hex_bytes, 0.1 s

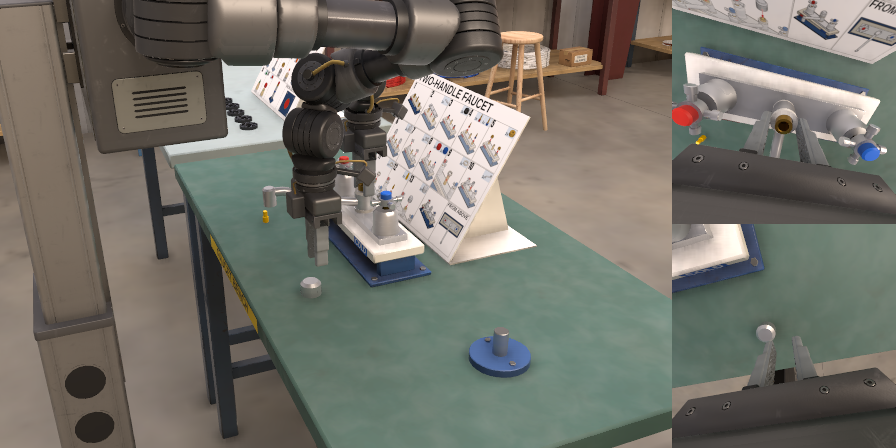R -44 553 1085, 0 100 0, 37 0 -93, 24. L 41 523 1310, 0 100 0, 36 0 -93, 35. Base. Camera 1505, -1 42 91, 100 2 0

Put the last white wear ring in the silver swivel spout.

800800800800800800C92800800800800800800974800800800
